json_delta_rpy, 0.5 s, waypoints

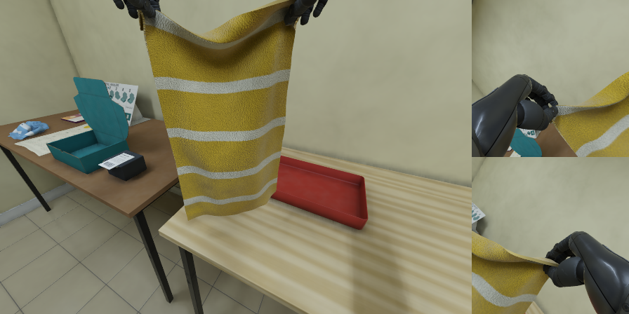R 544 -113 533, 67 16 -73, 73 8 68, 0, tips 18 47 122, 22 59 126, 3 54 125, -13 50 122, -28 52 109. L 542 117 538, 66 -17 -73, -72 10 -68, 0, tips 19 -47 121, 22 -60 126, 4 -53 124, -13 -50 122, -27 -53 110. Base. Head -3 20. Camera 176 -4 482, 86 -5 -50, -5 -100 1

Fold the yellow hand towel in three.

{"right": {"position": {"x": -1.0, "y": 0.6, "z": 3.4}, "rotation": {"roll": -0.9, "pitch": -0.1, "yaw": 0.2}, "thumb": {"thumb_x": 3.6, "thumb_y": 32.1, "thumb_z": -20.3}, "index": {"index_x": -1.9, "index_y": -27.6, "index_z": -13.3}, "middle": {"middle_x": 1.3, "middle_y": -9.3, "middle_z": -5.3}, "ring": {"ring_x": 0.0, "ring_y": -0.1, "ring_z": 0.0}, "little": {"little_x": 0.1, "little_y": 0.0, "little_z": 0.0}}, "left": {"position": {"x": 0.3, "y": 1.6, "z": -0.9}, "rotation": {"roll": 0.2, "pitch": 0.3, "yaw": 0.9}, "thumb": {"thumb_x": 2.0, "thumb_y": -31.8, "thumb_z": -20.9}, "index": {"index_x": -2.7, "index_y": 27.2, "index_z": -12.5}, "middle": {"middle_x": 0.1, "middle_y": 7.9, "middle_z": -4.6}, "ring": {"ring_x": 0.0, "ring_y": 0.1, "ring_z": 0.0}, "little": {"little_x": 0.0, "little_y": -0.8, "little_z": 0.0}}, "base": {"forward": 0.0, "left": 0.2, "turn_left": 0.0}}
